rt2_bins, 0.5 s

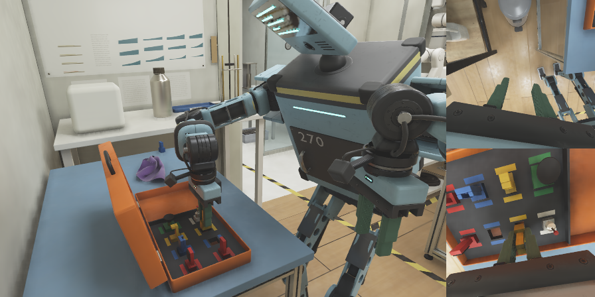R 498 -93 852, 0 0 -100, -16 -99 0, 17. L 421 302 998, 0 0 -100, -50 -87 0, 44. Base. Camera 832 462 1293, -55 -76 -34, -80 59 -3

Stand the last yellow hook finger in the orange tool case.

0 128 128 120 128 128 128 235 128 128 128 128 128 128 153 128 128 128
